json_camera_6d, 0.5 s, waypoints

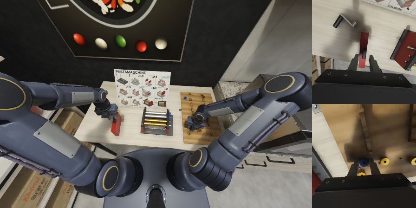R 260 175 762, 0 58 82, 97 21 -14, 32. L -281 87 672, 0 57 82, 100 -6 4, 32. Base. Head -3 55. Camera 1596, 0 -57 -82
{"right": {"position": [0.260, 0.175, 0.762], "rotation": [0.251, -0.791, 0.557, 0.968, 0.205, -0.145], "gripper": 0.032}, "left": {"position": [-0.281, 0.087, 0.672], "rotation": [-0.076, -0.816, 0.573, 0.997, -0.064, 0.041], "gripper": 0.032}, "base": [0.000, 0.000, 0.000], "head": [-0.060, 0.959]}

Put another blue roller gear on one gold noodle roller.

{"right": {"position": [0.260, 0.175, 0.761], "rotation": [0.252, -0.791, 0.557, 0.968, 0.206, -0.146], "gripper": 0.000}, "left": {"position": [-0.281, 0.087, 0.672], "rotation": [-0.076, -0.816, 0.573, 0.997, -0.064, 0.040], "gripper": 0.032}, "base": [0.000, 0.000, 0.000], "head": [-0.058, 0.958]}
